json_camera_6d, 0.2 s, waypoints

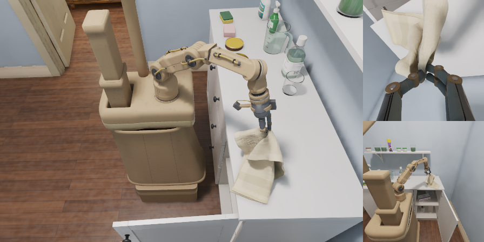R 284 28 838, 33 77 55, 36 -64 68, 0, tips 0 -4 118, 10 9 122, -10 10 123. Camera 1749, -4 -61 -79
{"arm": {"position": [0.284, 0.028, 0.838], "rotation": [-0.872, 0.028, 0.488, 0.360, -0.639, 0.680], "gripper": 0.000, "thumb": [0.000, -0.004, 0.118], "index": [0.010, 0.009, 0.122], "middle": [-0.010, 0.010, 0.123]}}

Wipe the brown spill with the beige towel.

{"arm": {"position": [0.293, 0.024, 0.872], "rotation": [-0.905, -0.007, 0.425, 0.317, -0.677, 0.665], "gripper": 0.000, "thumb": [0.000, 0.013, 0.107], "index": [0.010, -0.010, 0.112], "middle": [-0.010, -0.010, 0.113]}}
